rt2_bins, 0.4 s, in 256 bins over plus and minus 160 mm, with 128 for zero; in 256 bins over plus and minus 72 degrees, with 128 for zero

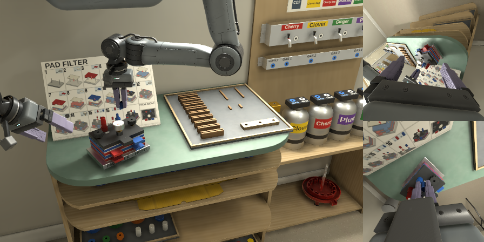R 146 13 167, 0 0 -100, -11 -99 0, 13. L -139 175 244, 41 -54 -73, 35 84 -43, 94. Base. Camera -954 -77 735, 85 -9 -51, -12 -99 -1

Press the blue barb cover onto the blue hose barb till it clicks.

0 119 140 123 128 128 129 231 128 128 128 128 128 128 0 128 128 128
